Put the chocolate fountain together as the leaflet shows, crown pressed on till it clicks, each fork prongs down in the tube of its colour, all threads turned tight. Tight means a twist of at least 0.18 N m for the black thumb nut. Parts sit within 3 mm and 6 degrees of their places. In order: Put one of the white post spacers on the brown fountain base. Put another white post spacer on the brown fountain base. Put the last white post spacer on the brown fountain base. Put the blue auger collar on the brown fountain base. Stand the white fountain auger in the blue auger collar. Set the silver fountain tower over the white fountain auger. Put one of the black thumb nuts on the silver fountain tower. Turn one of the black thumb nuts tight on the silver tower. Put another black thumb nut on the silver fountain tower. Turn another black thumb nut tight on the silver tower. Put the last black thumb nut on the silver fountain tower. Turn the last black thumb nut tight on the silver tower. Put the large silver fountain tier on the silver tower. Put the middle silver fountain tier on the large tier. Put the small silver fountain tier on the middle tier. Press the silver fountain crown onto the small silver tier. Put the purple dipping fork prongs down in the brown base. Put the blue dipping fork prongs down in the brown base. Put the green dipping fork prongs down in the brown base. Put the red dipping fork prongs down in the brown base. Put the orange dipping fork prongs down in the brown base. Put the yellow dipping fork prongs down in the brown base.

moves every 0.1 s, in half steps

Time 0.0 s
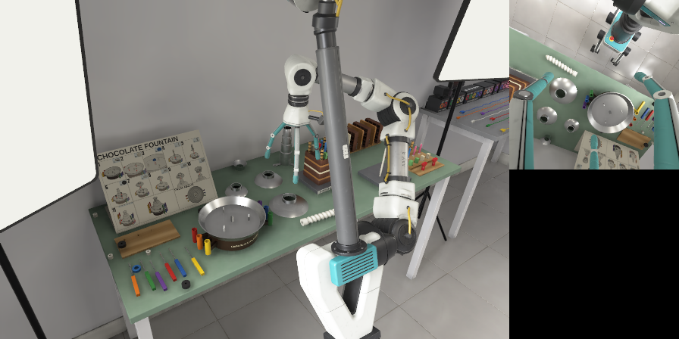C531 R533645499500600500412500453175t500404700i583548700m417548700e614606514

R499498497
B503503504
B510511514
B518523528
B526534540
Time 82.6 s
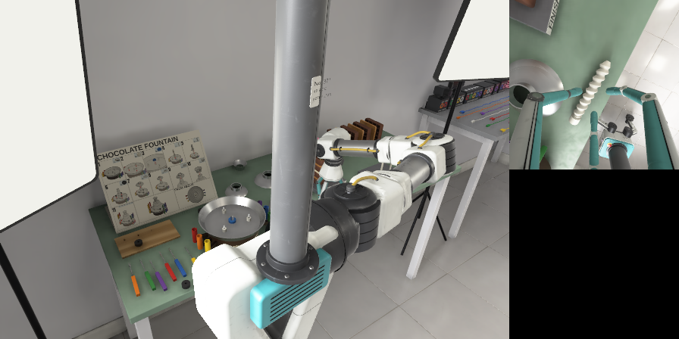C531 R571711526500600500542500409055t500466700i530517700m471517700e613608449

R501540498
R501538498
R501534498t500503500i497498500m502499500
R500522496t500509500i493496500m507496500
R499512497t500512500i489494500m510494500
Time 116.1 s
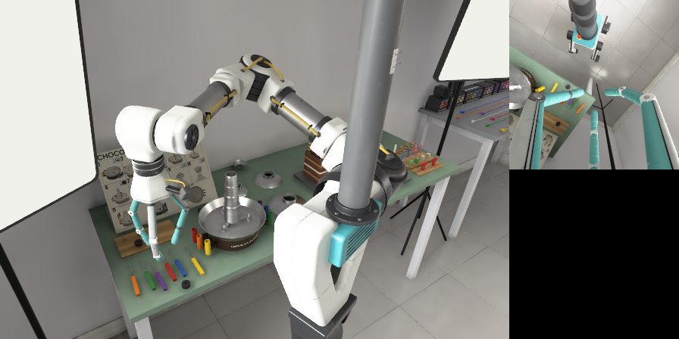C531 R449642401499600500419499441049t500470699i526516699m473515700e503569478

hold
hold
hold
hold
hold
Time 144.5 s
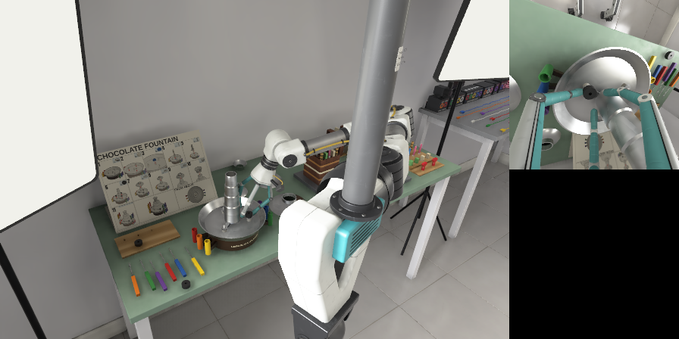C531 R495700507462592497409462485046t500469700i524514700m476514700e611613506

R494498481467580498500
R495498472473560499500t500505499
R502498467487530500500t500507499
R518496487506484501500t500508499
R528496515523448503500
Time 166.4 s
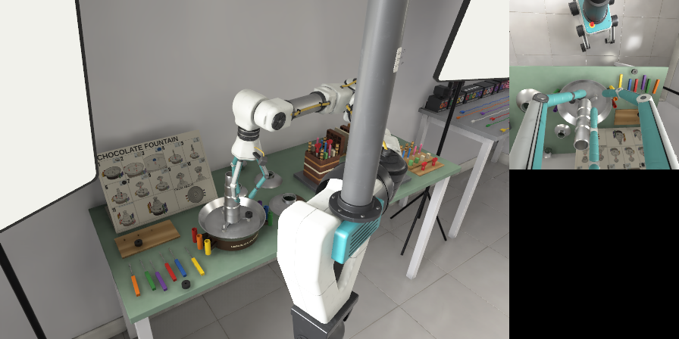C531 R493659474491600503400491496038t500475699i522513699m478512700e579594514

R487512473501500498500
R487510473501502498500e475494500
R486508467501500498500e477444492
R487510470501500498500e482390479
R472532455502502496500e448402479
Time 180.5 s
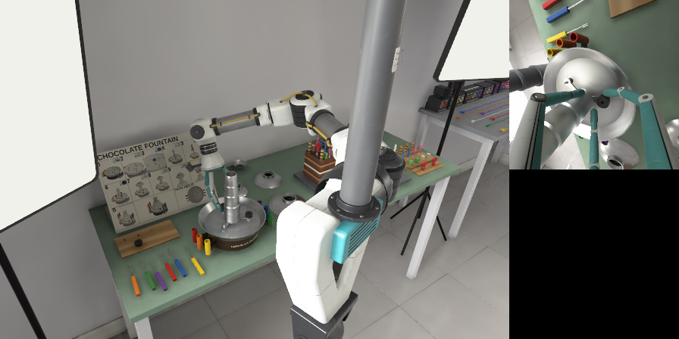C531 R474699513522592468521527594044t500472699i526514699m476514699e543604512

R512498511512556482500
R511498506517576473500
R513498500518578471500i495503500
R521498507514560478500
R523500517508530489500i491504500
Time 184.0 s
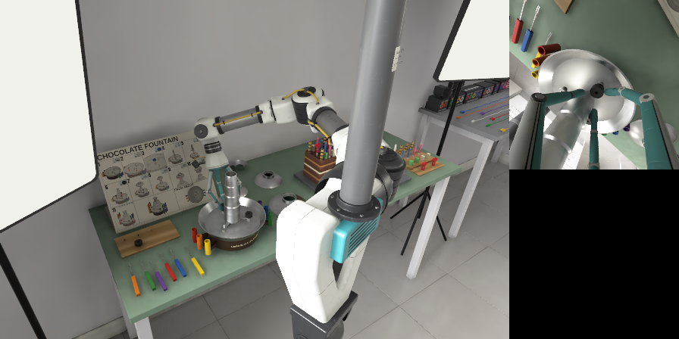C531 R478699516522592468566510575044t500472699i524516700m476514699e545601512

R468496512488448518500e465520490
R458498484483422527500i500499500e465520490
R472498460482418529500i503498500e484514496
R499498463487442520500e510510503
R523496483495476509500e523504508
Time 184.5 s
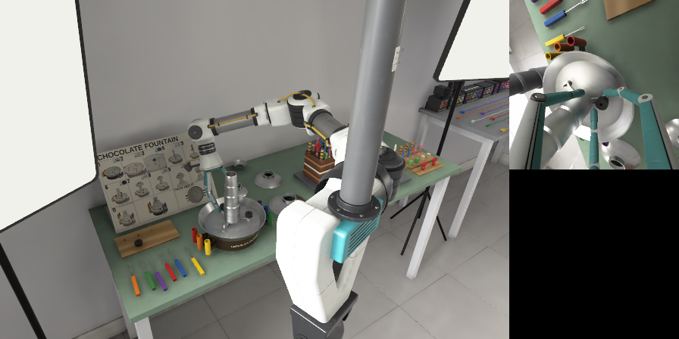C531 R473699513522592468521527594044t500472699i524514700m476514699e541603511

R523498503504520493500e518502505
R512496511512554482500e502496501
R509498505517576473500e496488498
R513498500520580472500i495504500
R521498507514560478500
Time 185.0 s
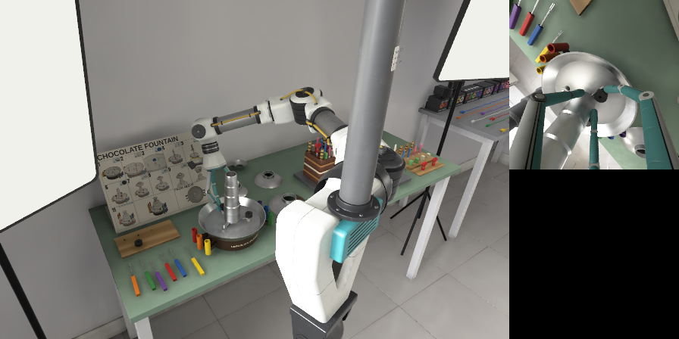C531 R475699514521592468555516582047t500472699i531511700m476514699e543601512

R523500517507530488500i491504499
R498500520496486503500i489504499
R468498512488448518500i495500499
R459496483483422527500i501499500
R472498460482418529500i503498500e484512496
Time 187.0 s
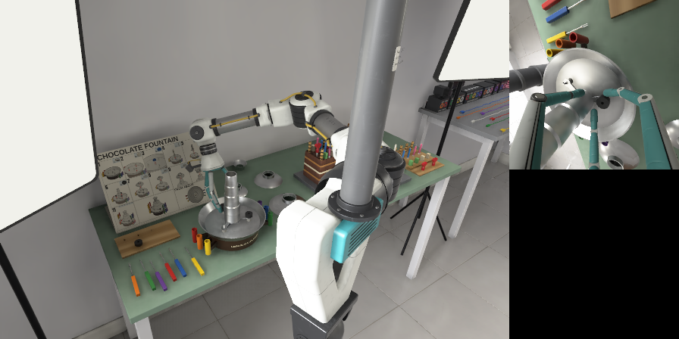C531 R474699513522592468521527594044t500472699i525514700m476514699e542604512

R512496511512554482500e504490500
R509498505517576473500i498502500e496486498
R513498500520580472500i496505500
R521498507514560478500i494505500
R524500518507530488500i492505499
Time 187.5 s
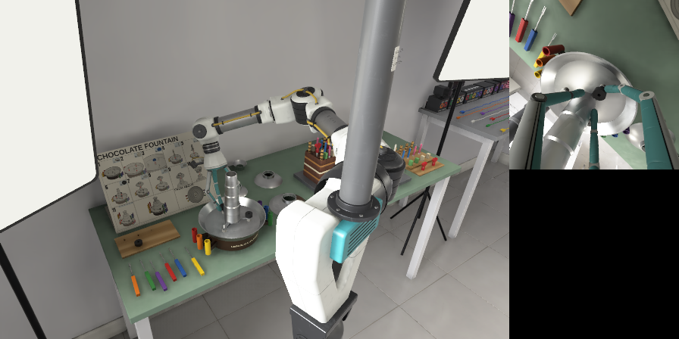C531 R476699515522592468565511576047t500472699i530514700m476514699e544601512

R502500517496486503500i489505499
R474498511489454517500i494501499
R468496501489452517500i500499500
R480496496i503498500
hold
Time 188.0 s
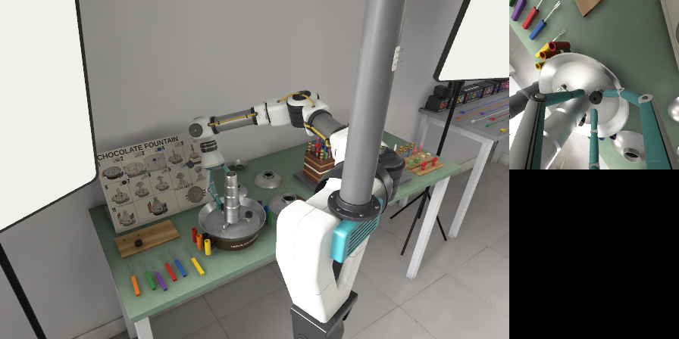C531 R473699517522592467546520587043t500472699i523515699m476514699e541604511

Ri502499500
hold
hold
R494500478494470511500e498504499
R491500461488446518500e498504499
R505500466488450518500
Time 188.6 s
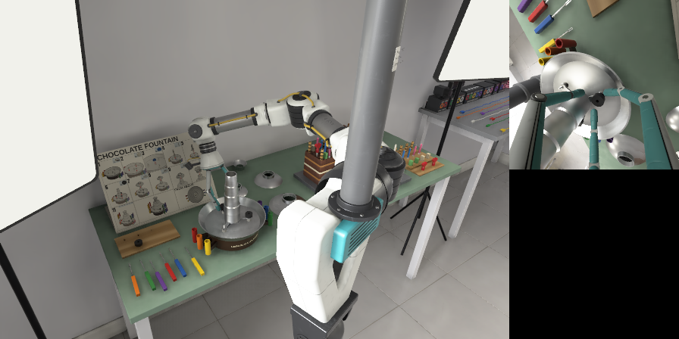C531 R473699515522592468532524592044t500472699i525514699m476514699e540604511

R520498484495478509500
R522498505506520494500
R514496512512554482500
R508498507517576473500
R513498500518580471500i495504500
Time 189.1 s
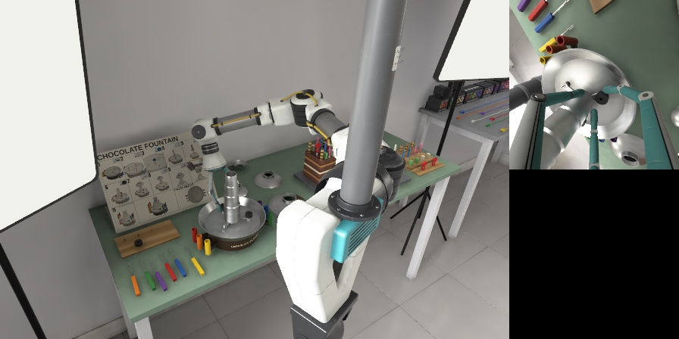C531 R475699514521592468545520587046t500472699i529511699m476514699e543603512

R521498507514560478500i494505500e506486501
R523498517508530489500i491505500e508496502
R499500518498486504500i489504500e484508496
R468498512488448518500i496500500e460522490
R458498484481422526500i501498500e463520489
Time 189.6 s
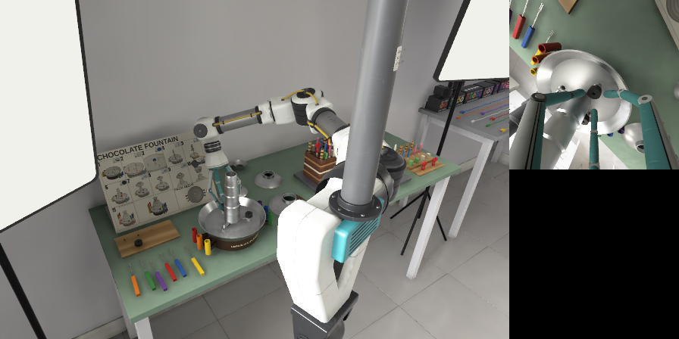C531 R476699518522592468556515581043t500472699i521516700m476514699e543602512

R472498460480418528500i503498500
R502496462487442520500
R523496483495476509500
R523496503506520494500
R512498511512554482500
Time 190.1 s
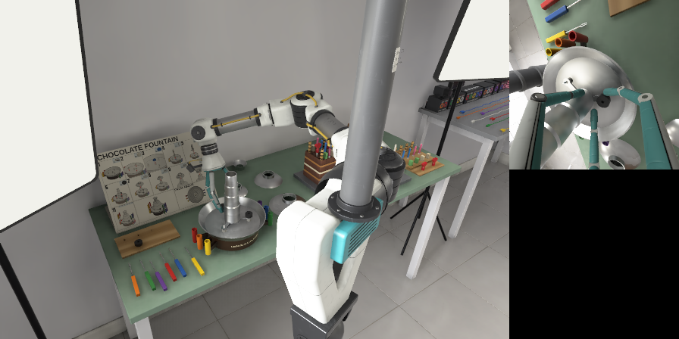C531 R475699513522592468524527593045t500472699i527512700m476514699e544604512

R508498507517576473500e496490498
R513498500518580471500i495505500e503484499
R523498508514560478500
R524500518508530489500i492505499
R500500521496486503500i489504499
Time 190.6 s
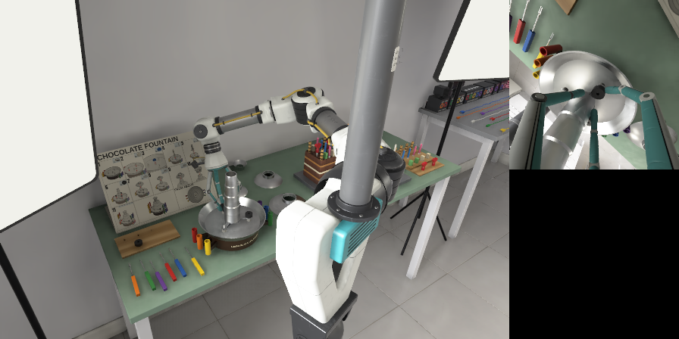C531 R477699516522592468566511575046t500472699i527516700m476514699e545601512

R468498512489448517500i495500499
R458498484481422526500i500499500
R472498460480418528500i503498500e482514495
R502496462487442520500
R522496480495476509500
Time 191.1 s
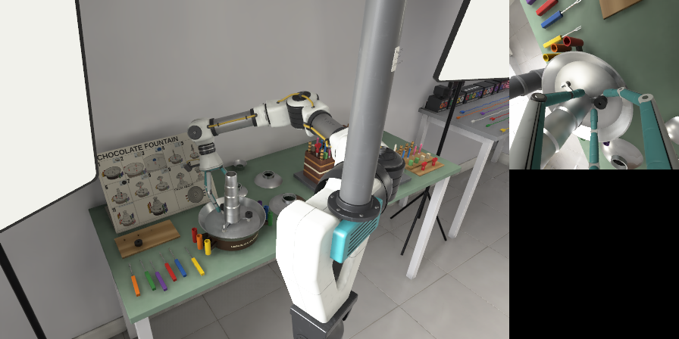C531 R473699513522592468523527593044t500472699i524514699m476514699e541604511

R521498502506520494500
R512498511512554482500
R508498507519576474500
R513498500520580472500i496504500
R523498508514560478500i494505501e508490502
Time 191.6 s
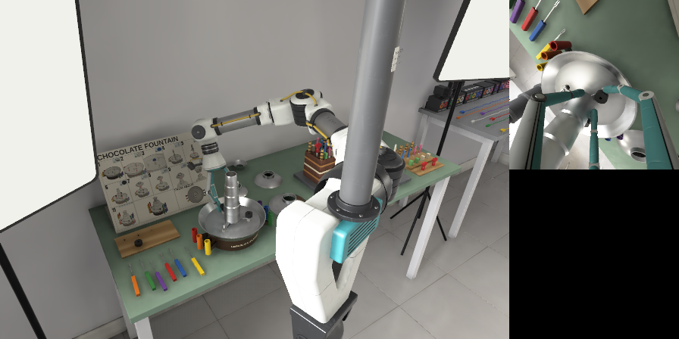C531 R475699514522592468550518585046t500472699i530510699m476514699e544602512

R524498518507530488500e506496501
R500500521495486504500i489505500e480508496
R468498512488448518500i495501499
R459498483481422526500i501499499
R472498460483418527500i503498500
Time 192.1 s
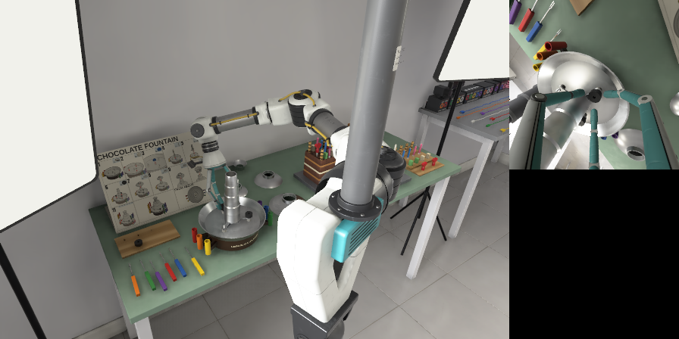C531 R474700517522592467545520587043t500472699i522516699m476514699e541603511

R499496463487442520500
R523496483495476509500i501499500
R523496503504522493500
R512498511512556482500e502492501
R508498507519576474500e494486499
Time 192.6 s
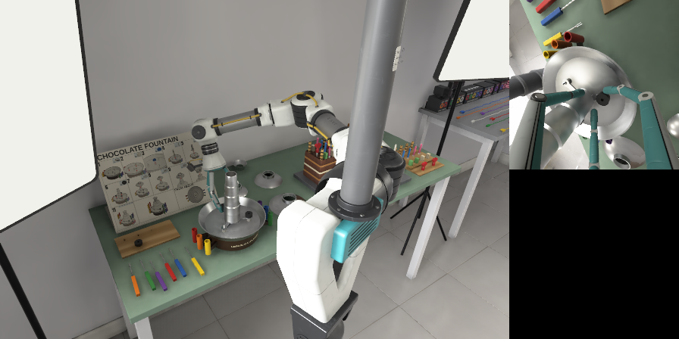C531 R475699514522592468534524591045t500472699i529510699m476514699e543604512

R513498500520578472500i495504500e500484500
R524498506514560478500i494505500
R524500515507530488500i491505500
R500500516495486504500i489504499
R474498511489452517500i495501499
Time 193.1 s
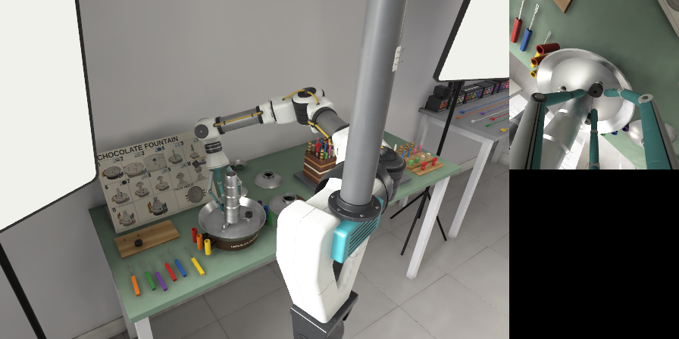C531 R478699517522592468564512576043t500472699i523516700m476514699e544602512

R468496501489452517500i501499500
Ri503498500
R493496496
hold
hold
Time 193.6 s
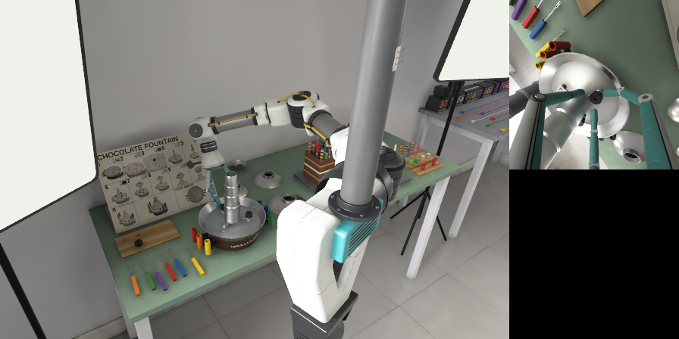C531 R473699517522592467545520587044t500472699i524514699m476514699e541604511

R494500478494470511500
R490500463488446518500e498506499
R505500466489450517500
R519498485495478509500
R521498502506520494500
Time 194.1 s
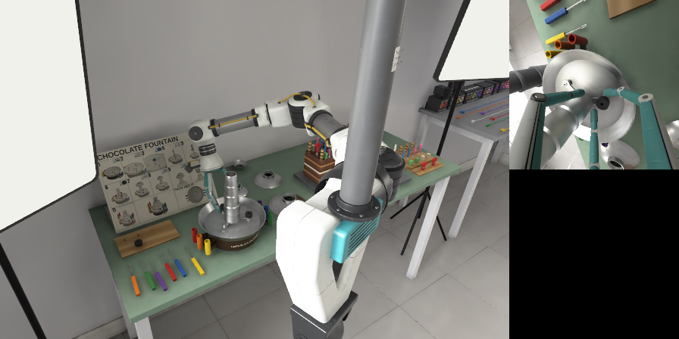C531 R473700513522592468522527594044t500472699i524514699m476514699e542604512

R514496512512554482500
R509498505517576473500
R513498500518580471500i496504500e500488500
R521498507514560478500i494505500e506486501
R524498518508530489500i492505500
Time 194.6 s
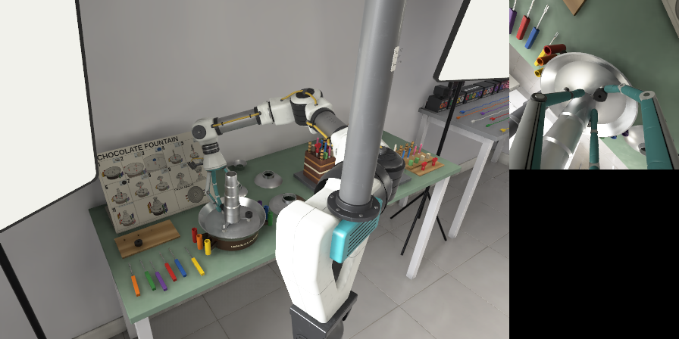C531 R476699515522592468563512577047t500472699i531512700m476514699e544602512

R501500519497486505500i489504500
R468498512488448518500i495500500
R458498484481422526500i501499500
R472498460481418526500i503498500
R501496464487442520500
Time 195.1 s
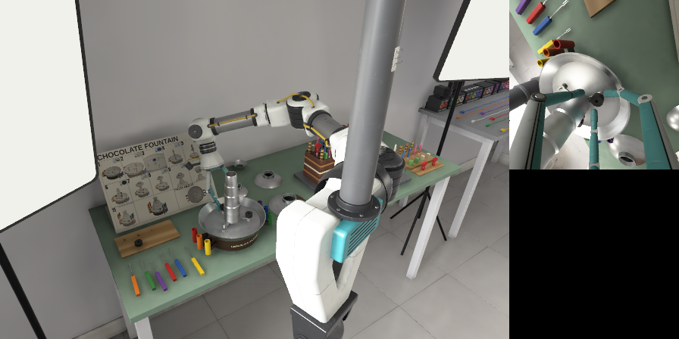C531 R472700515522592468533524591043t500472699i524515700m476514699e541605511

R523496483495476509500e526500507
R523498503506520494500e518494505
R512498511512554482500e500488500
R509498505517576473500
R513498500518580471500i495505500
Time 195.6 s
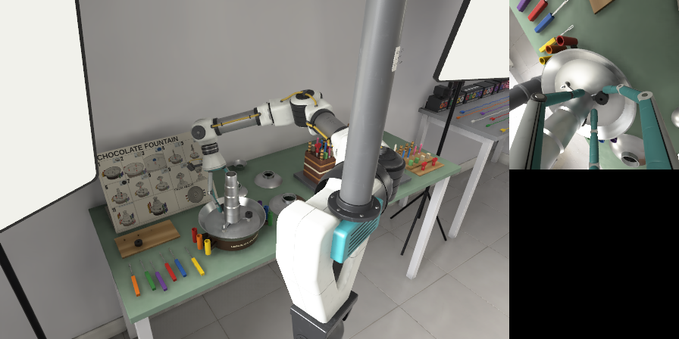C531 R475700514522592468545520587046t500472699i529510700m476514699e543603512

R521498507514560478500
R523500517508530489500i491505499
R501500519498486504500i489505499
R471498512488448518500i495501499
R458498484481422526500i501499500e461516488
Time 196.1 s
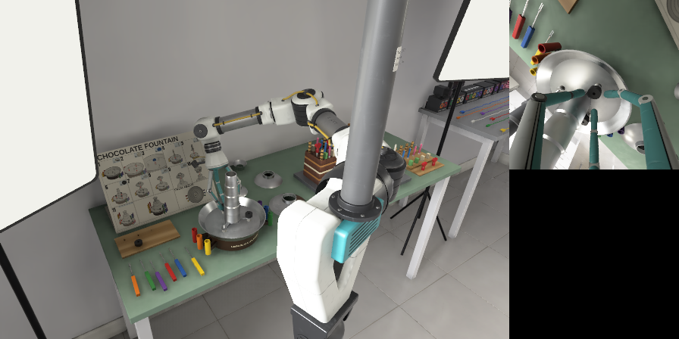C531 R476700517522592468556515581043t500472699i522517699m476514699e543603512

R471498461480418528500i503498500
R499498463487442520500
R523496483495476509500
R523496503506520494500
R512496511512554482500
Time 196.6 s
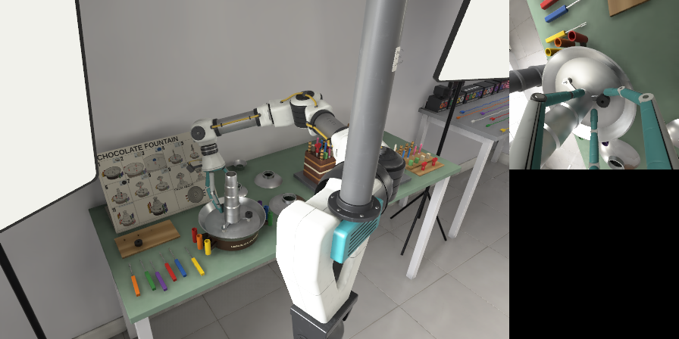C531 R475700513522592468524527593045t500472699i527513699m476514699e544604512

R509498505517576473500i497501500
R513498498518580471500
R522498505514560478500i494503500e508488502
R523498517508530489500
R498500520497486505500i489504500
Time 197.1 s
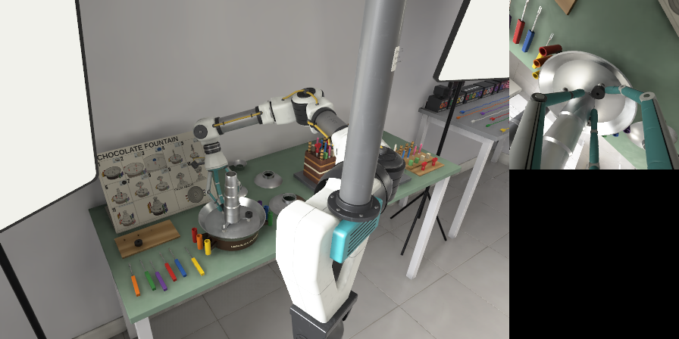C531 R477700516522592468566510574045t500472699i527515700m476514699e545601512

R468498512488446518500i495500500
R458498484481422526500i500499500
R472498460481418526500i503499500
R502498462487442520500e510504503
R523496483495476509500
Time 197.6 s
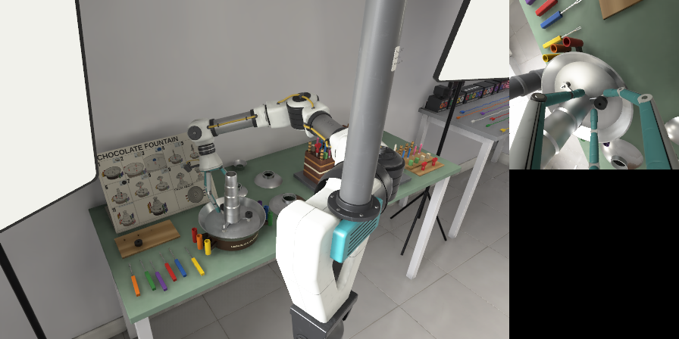C531 R472700513522592468523527593044t500472699i524515700m476514699e541605511

R523496503506520494500
R512496511512554482500
R509498505517576473500
R513498500518580471500i495503499
R521500507514560478500i494503499
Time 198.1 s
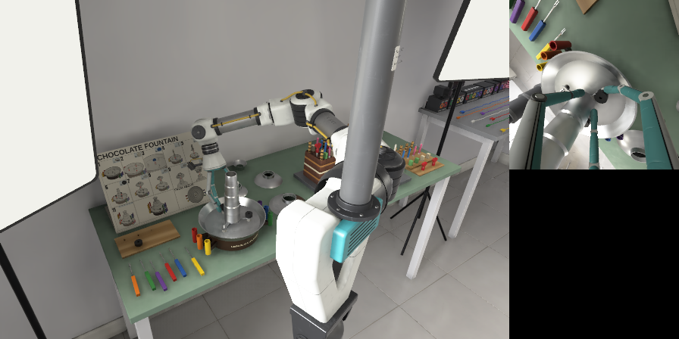C531 R475700514522592468555516582047t500472699i531512700m476514699e544603512

R523500517508530489500i491504499
R500498516497486505500i489503499e486502497
R474496511489452517500i495500500e465512490
R467496503489452517500i501499500
hold
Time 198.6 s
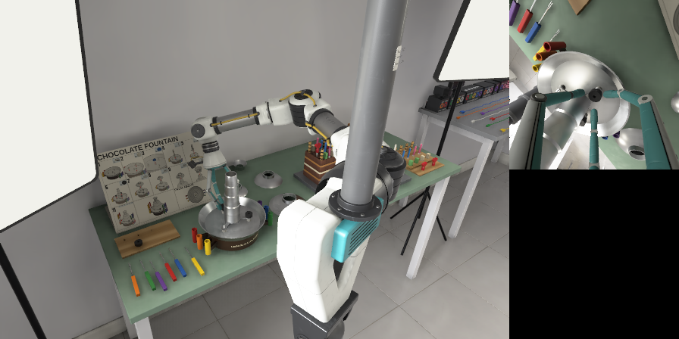C531 R474700517522592467549518585043t500472699i522516699m476514699e541603511

Ri503499500
hold
hold
R493498476494470511500
R490498460488444518500
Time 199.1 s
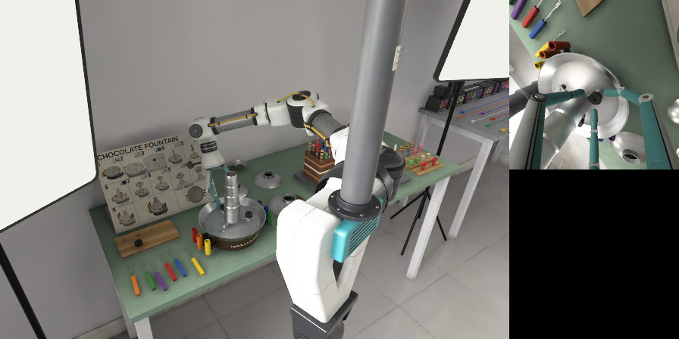C531 R473700517522592468542521588044t500472699i524515699m476514699e541604511

R504498463489450517500
R519498485495478509500
R522496505506522494500
R514496512512554482500e502492501
R509496505517574473500e496486498
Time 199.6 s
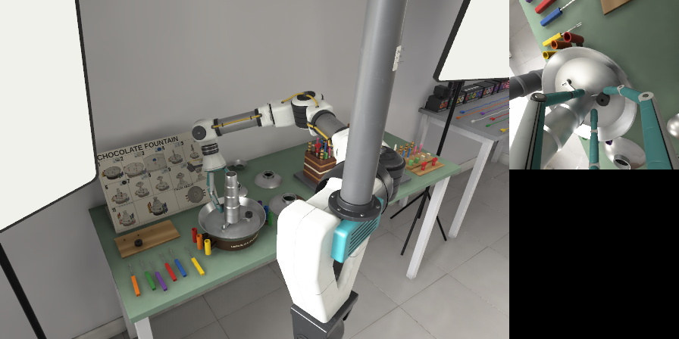C531 R475700514521592468534524591045t500472699i529511699m476514699e544604512

R513498500518578471500i495504500e498482499
R521498507514560478500i494504500e508492502
R523500517508530489500i491504500e508500502
R499500518495486504500i489504500e484510496
R468498512488448518500i494500500
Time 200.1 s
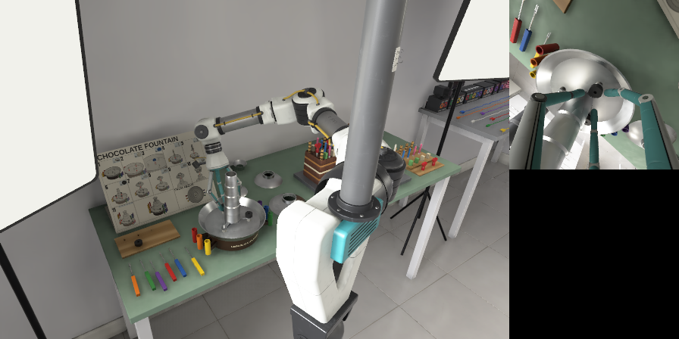C531 R478700517522592468564512576044t500472699i523516700m476514699e544602512

R458496484481422526500i501499500
R472498460481418526500i503498500
R502496462487442520500
R523498483495476509500
R523496503506520494500
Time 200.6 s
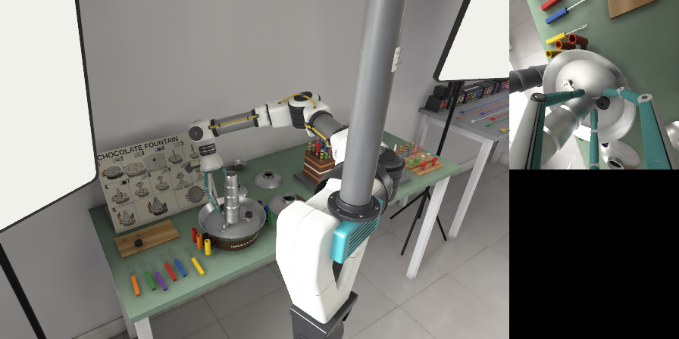C531 R474700513522592468521528594044t500472699i524514700m476514699e543605512

R512498511512556482500
R508498507519576474500e498488499
R513498500520580472500i496504499e500482500
R521498507514560478500i495505499
R523500517507530488500i492505499
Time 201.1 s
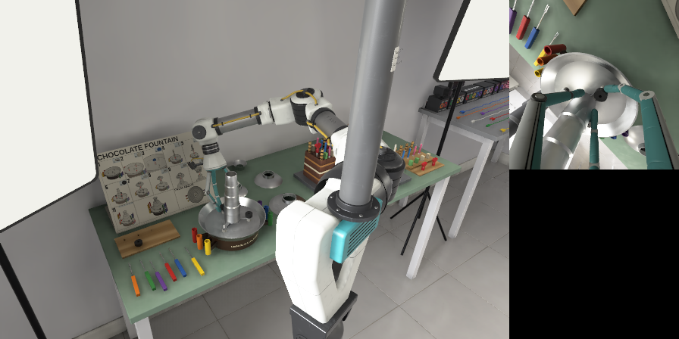C531 R476699515521592468563512577047t500472699i532511700m476514699e544602512

R500500521496486503500i489505499
R471498512488448518500
R461496484481422526500i500499500
R472498460480418528500i502498501e482518495
R501498464487442520500i503498501e510508503
